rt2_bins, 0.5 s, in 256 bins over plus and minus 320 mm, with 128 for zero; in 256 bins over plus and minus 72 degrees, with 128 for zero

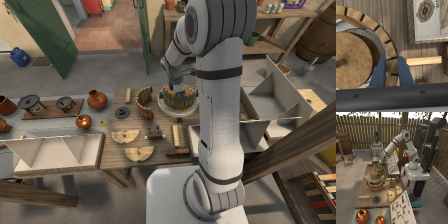R 526 21 244, 0 -31 -95, -100 0 0, 19. Base. Head -5 53. Camera -2 144 819, 60 -5 -80, -8 -100 0

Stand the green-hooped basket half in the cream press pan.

0 141 128 114 127 128 128 255 128 128 128 128 128
